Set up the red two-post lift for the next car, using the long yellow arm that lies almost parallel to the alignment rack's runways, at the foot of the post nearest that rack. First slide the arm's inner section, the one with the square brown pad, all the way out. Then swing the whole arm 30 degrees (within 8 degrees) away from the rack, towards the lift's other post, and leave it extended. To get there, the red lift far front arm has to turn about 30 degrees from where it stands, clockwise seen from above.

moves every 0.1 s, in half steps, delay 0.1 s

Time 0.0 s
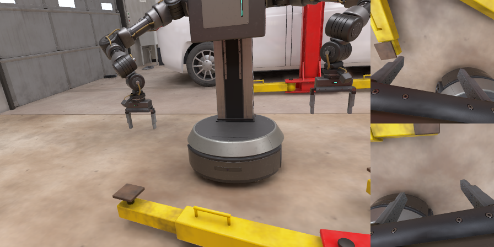C519 R440605534500600500404500529110e410512581 L624586477500600500404500529110e672492502

hold
R505496487500492500500 L496494494499500502500
R510492468500478500500 L487486484496500505500
R518486443500460500500e520486443 L477476472493500508500
R524482421500446500500e528474421 L469468463489500511500
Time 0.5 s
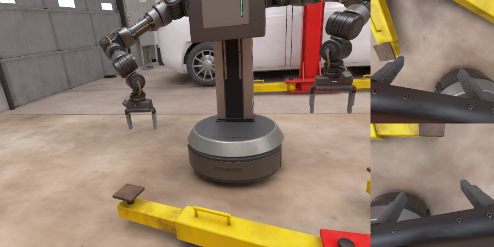C519 R442603528500600500401500515110e412512575 L622584474497600497404498529110e672491502

R528478410500438500500 L466460459486500514500
R530476406500436500500 L466458459486500514500
R530476406500436500500 L465456458486500514500
R530478406499436502500 L463454456488502515500
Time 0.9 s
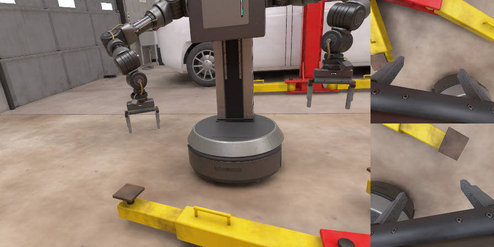C519 R447599509500600500404500471110e420507558 L614576465487598488405491530110e673488502

R529478408499436502500 L466452459489502513500
R530478406498436499500 L466450461486502514500
R530476406498436499500 L467448464486502514500
R530478406500434500500 L467448464486502514500
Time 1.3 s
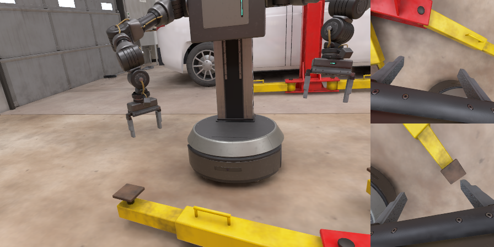C519 R453594490501600500427500432110e433502542 L607565457478595480406485532110e673486502

R527480418499442502500 L471454470489502511500
R521484433499454502500 L475460475490502509500
R511490459497472501500 L484474485493500506500
R505494481498486499500 L494488493
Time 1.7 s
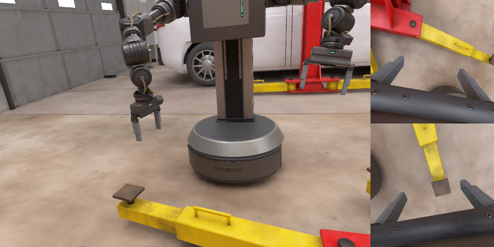C519 R457591476500600500453500412110e448498531 L602557452471592474408481534110e673484502

hold
L500500500
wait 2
R499506502 L500504500
R500512500e503508497 L500512500e500504500
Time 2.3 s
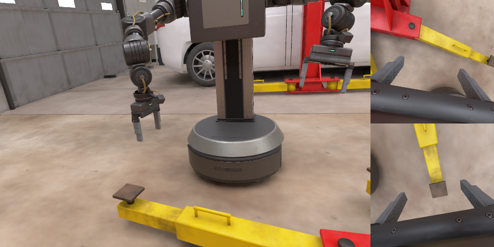C519 R458591476500600500455500411110e449498531 L602557452471592473408481534110e673484502

R500522500e503516497 L500522500e500516500
R500528500e501526498 L500528500e502526501
R500536500e501534498 L499536502e502534501
R500544500e503542499 L500544500e500540500
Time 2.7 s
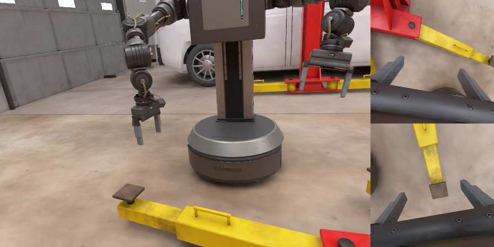C519 R458596476500600500455500411110e449503531 L602562452471592473408481534110e673489502

R500546500e504544500 L500548500e500544500
R500540500e503540499 L500540500e502538501
R500534500e501536498 L500534500e502534501
R500534500e498534499 L500532500e502534501
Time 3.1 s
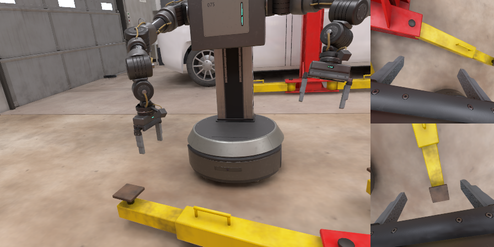C519 R458604476500600500455500411110e450509530 L602570452471592473408481534110e673495502

R500538500e500538500 L500538500e502538501
R498538499e500538500 L500538500e502538501
R499536502e500538500 L500536500e502538501
R500532500e500534500 L500532500e500534500
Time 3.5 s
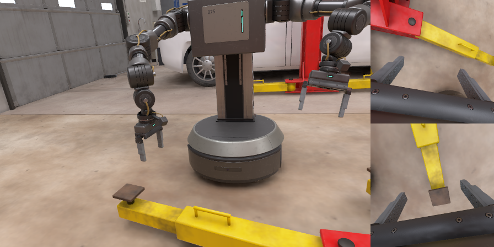C519 R458611476500600500455500411110e450517530 L602578452471592473408481534110e673503502

R500530500e498532499 L500530500e500532500
R500534500e499534497 L500534500e500534500
R500538500e501538498 L499538502e502538501
R500540500e503540499 L499540502e502538501
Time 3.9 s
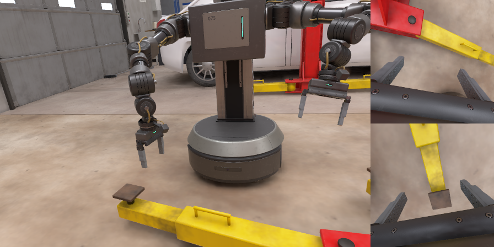C519 R458618476500600500455500411110e450524530 L602585452471592473408481534110e673510502

R500536500e500538500 L500536500e500536500
R500534500e498534499 L500534500e500536500
R500536500e498536499 L500534500e500538500
R500538500e500540500 L500538500e500540500
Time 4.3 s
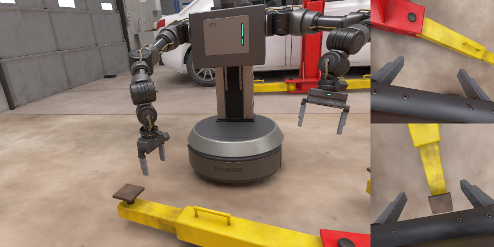C519 R458627476500600500455500411110e450533530 L602593452471592473408481534110e673519502

R500536500e500538500 L500538500e500538500
R499538502e500538500 L500538500e500536500
R500536500e501536498 L500536500e500534500
R500538500e501536498 L500536500e500536500
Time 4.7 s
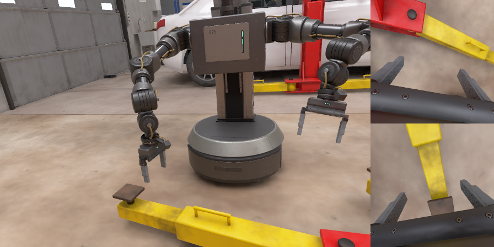C519 R458635476500600500455500411110e450541530 L602601452471592473408481534110e673527502

R500534500e498536499 L500534500e502536501
R500536500e500536500 L500536500e502538501
R500536500e501538498 L500538500e500538500
R500538500e501538498 L500538500e500538500
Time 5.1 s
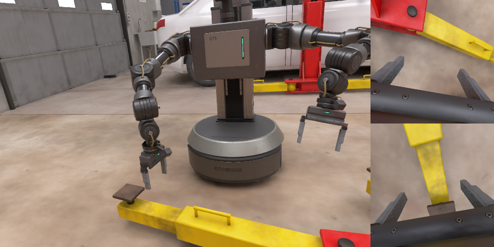C519 R458642476500600500455500411110e450549530 L602609452471592473408481534110e673535502

R500538500e500538500 L500536500e500538500
R500536500e498538499 L499534502e502536501
R500540500e500542500 L499542502e500540500
R500538500e500540500 L500540500e500540500
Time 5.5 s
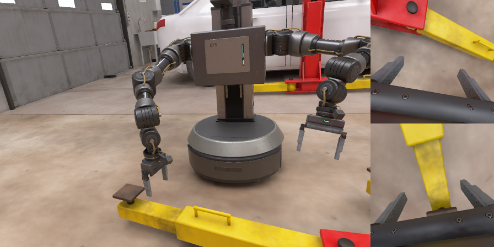C519 R458650476500600500455500411110e450556530 L602616452471592473408481534110e673542502

R499538502e500538500 L500538500e500540500
R500534500e498534499 L500532500e502534501
R500538500e500538500 L500536500e500536500
R500536500e501538498 L500538500e500538500
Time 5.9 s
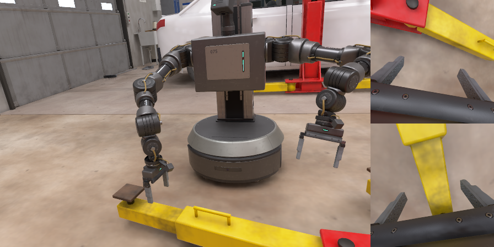C519 R458658476500600500455500411110e450564530 L602624452471592473408481534110e673550502

R500536500e501536498 L500538500e500538500
R500536500e498536499 L500536500e500536500
R500534500e498536499 L500532500e502536501
R499526502e496532500 L500526500e503534499
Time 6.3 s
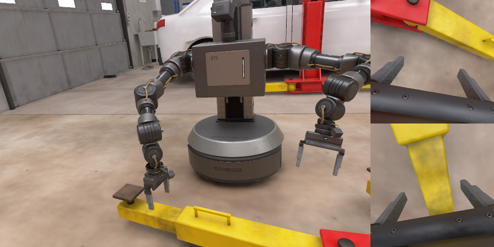C519 R458664476500600500455500411110e450570530 L602631452471592473408481534110e673556502

R500516500e496522500 L500518500e502522501
R500508500e498510499 Le500510500
Re501504498 Le500502500
hold
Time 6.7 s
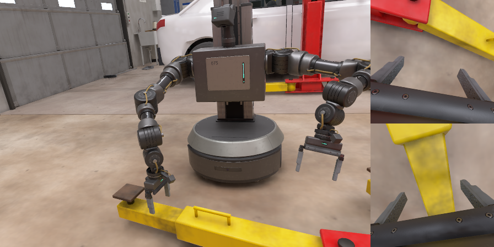C519 R458668476500600500455500411110e449574531 L602635452471592473408481534110e673560502

hold
R498530499500500500496
R496558499
R497576501
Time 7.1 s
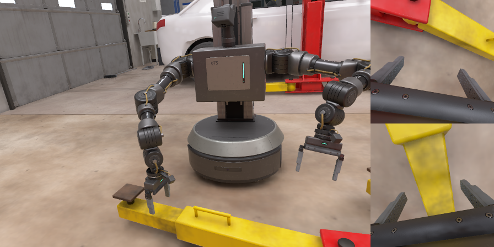C519 R457672476500600500455500411106e453578530 L602634452471592473408481534110e673560502

R498572499e556548494
R500560500e559546493
R500546500e562540494
R500524500e542522497
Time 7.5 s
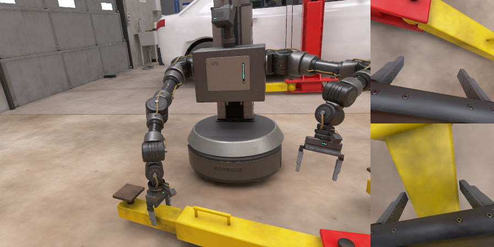C519 R457684476501600500455500411106e461585529 L602635452471592473408481534110e673561502

Re518506498
R499502497e503500499
R498500499499500502460
R500500500500500500460
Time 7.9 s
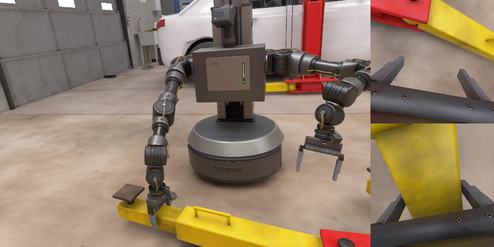C519 R457687476500600500455500411106e466588529 L602635452471592473408481534110e673561502

R500500500500500500460
R502500501500500500460
R500500500500500500460
R501500503500500500490
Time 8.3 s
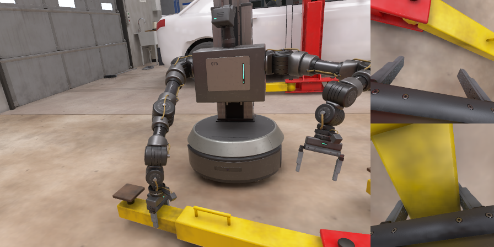C519 R457687475500600500455500411080e467588529 L602635452471592473408481534110e673561502

R501500503500500500490
R501500503500500500490
hold
hold
hold
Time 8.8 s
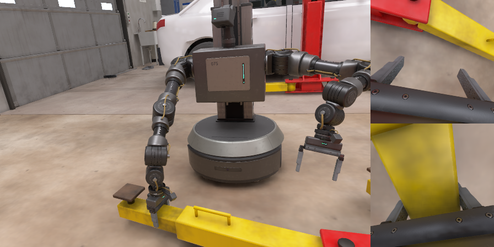C519 R457687475500600500455500411080e467588529 L602635452471592473408481534110e673561502

hold
R480502514
R454502525
R418502539
R392502553
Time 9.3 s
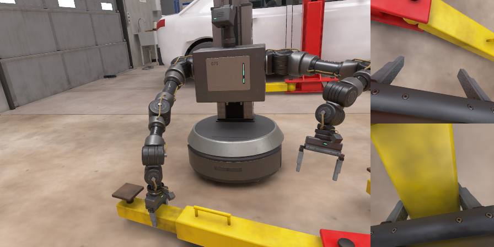C519 R454687477501600500454500411080e462587530 L603635452471592473408481534110e674561502

R379502558
R378500560
R383500558
R386502557
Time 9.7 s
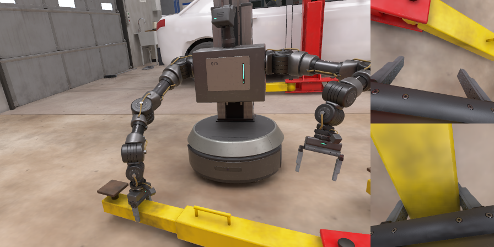C519 R431687489502600499454500411080e439585541 L602635452471592473408481534110e673561502

R387502555
R386502557
R384502556
R384502556
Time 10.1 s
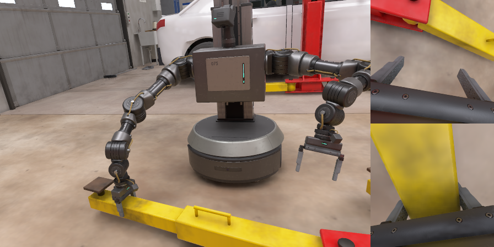C519 R412687499502600499454500411080e430585548 L602635452471592473408481534110e673561502

R394502552
R407500546e495506509
R426500536
R444502528
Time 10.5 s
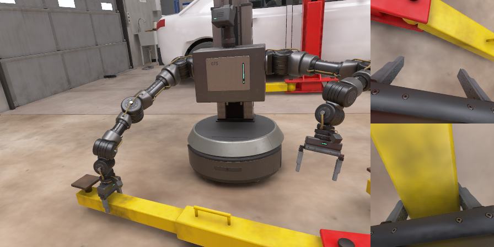C519 R397687506502600499454500411080e428586550 L602635452471592473408481534110e673561502

R466502517
R475502514
hold
R478502513
R477502515
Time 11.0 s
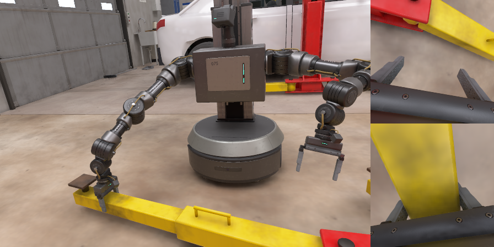C519 R394687507502600499455500411080e430587549 L603635452471592473408481534110e673561502

R482504523
R493504536503504503500
R507504554503506503500
R521502568501508503500
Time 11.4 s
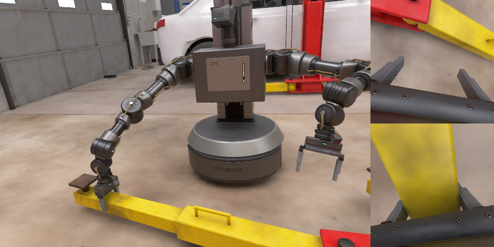C519 R395687509501600500454500411080e422585556 L602635452471592473408481534110e673561502

R536502585500510500500
R548502593500512500500 L502500501
R556502599500514500500
R558502600500514500500
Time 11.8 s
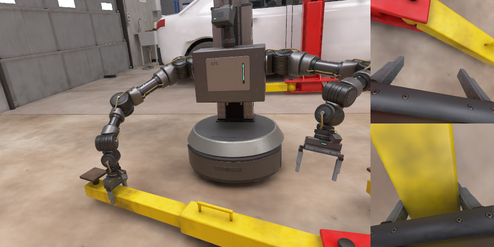C519 R404687525500600500447500415080e408583577 L602635452471592473408481534110e673561502

R563502599500514500500
R563502597500514500500
R567502594500514500500
R569502593500514500500
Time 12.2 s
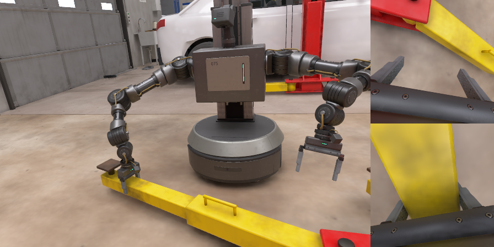C519 R415687541500600500440500420080e403582590 L602635452471592473408481534110e673561502

R572502592500514500500
R574502591500514500500e492498544
R577502590500514500500
R580502588500514500500
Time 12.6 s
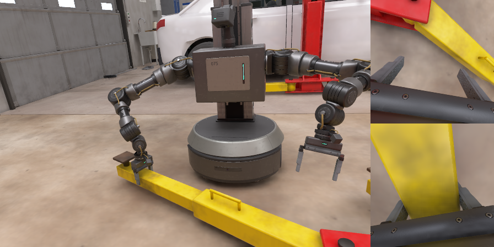C519 R429687559500600500433500426080e401582601 L602635452471592473408481534110e673561502

R581502585500512500500
R584502584500512500500
R579502578500512500500
R570502568500510500500
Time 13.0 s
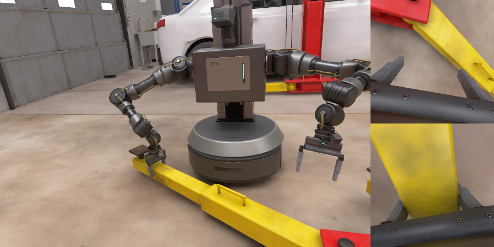C519 R445687575500600500426500433080e401585606 L602635452471592473408481534110e673561502

R558502555502508501500
R544504541502506501500
R530504529502504501500
hold
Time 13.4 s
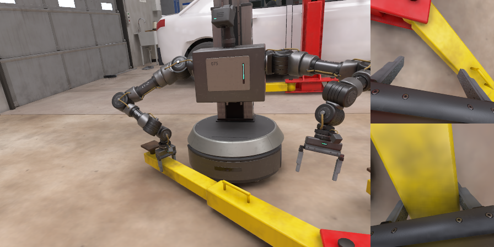C519 R458687585500600499421500438080e404591608 L602635452471592473408481534110e673561502

hold
hold
R502502507502500501530
hold
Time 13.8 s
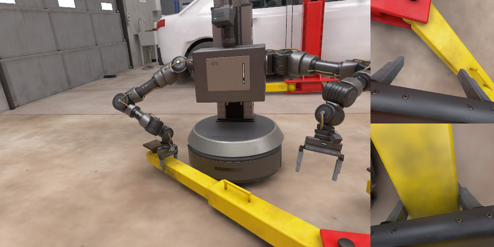C519 R459687586500600500421500439080e404591607 L602635452471592473408481534110e673561502

R501502503500500500500
hold
R498498499
R498482499
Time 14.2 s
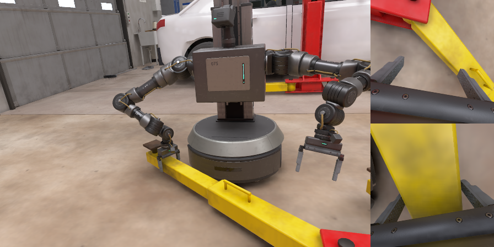C519 R459687587500600500421500439110e404591608 L602635452471592473408481534110e673561502

R500462500
R500440500
R497426497e488464470
R477420482
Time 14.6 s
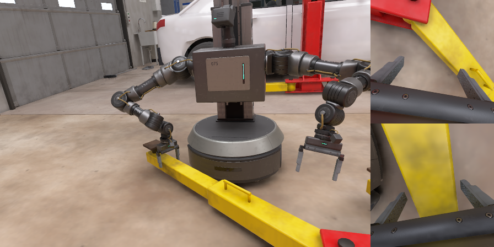C519 R459678587500600500421500439110e403588606 L602635452471592473408481534110e673561502

R455420466
R450432462
R459448467
R477472482
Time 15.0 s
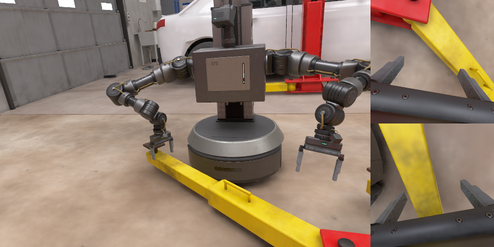C519 R451663581500600500421500439110e399576605 L602635452471592473408481534110e673561502

R492490493
hold
hold
hold
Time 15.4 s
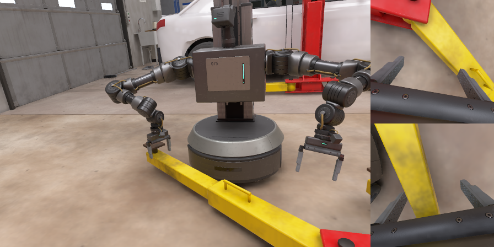C519 R449661579500600500421500439110e398573605 L602635452471592473408481534110e673561502

hold
hold
hold
hold
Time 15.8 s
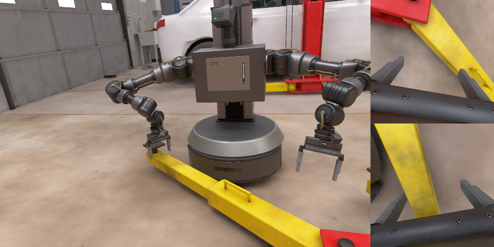C519 R449661579500600500421500439110e398573605 L602635452471592473408481534110e673561502

hold
hold
hold
hold
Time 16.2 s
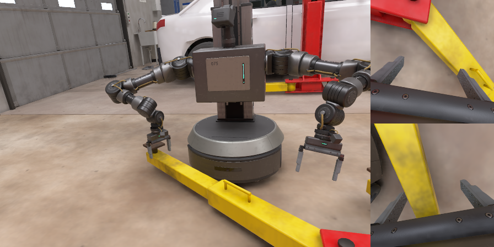C519 R449661579500600500421500439110e398573605 L602635452471592473408481534110e673561502

done
